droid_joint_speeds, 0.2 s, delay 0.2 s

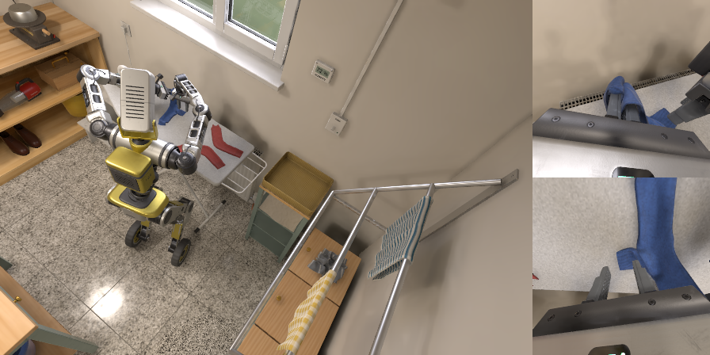R joints 102 -9 -102 47 -71 88 -128, 519 65 932, 0 1 -100, -3 100 1, 40. L joints -58 136 38 100 -50 -3 -25, 597 156 958, 70 -56 -45, -66 -74 -10, 4. Torso joints 330. Base. Camera -681 -676 2195, 60 6 -80, 33 -93 18

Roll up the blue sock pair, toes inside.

[-0.14, 0.02, -0.02, -0.03, -0.03, -0.14, -0.02, 0.65, 0.00, 0.00, 0.00, 0.00, 0.00, 0.00, 0.00, 1.00, 0.000, 0.000, 0.000, 0.00]
